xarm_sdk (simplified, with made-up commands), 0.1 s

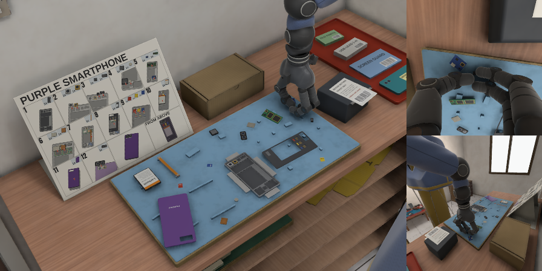R 693 -286 26, 1 0 -100, -100 4 -1, 0, tips 0 -11 158, 15 12 161, -15 6 158. Camera -46 645 1034, 58 -45 -68, -67 -74 -8
arm.set_servo_cartesian([693.1, -285.6, 25.8, -179.3, 0.0, -92.2])
arm.set_gripper_position(0)
arm.move_thumb(0.0, -11.4, 158.3)
arm.move_index(15.2, 12.0, 161.1)
arm.move_middle(-15.2, 6.0, 158.0)

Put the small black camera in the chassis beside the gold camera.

arm.set_servo_cartesian([693.0, -285.6, 33.2, -179.3, 0.0, -92.3])
arm.move_thumb(0.0, -6.8, 155.7)
arm.move_index(15.2, 6.1, 158.0)
arm.move_middle(-15.2, 5.8, 157.6)
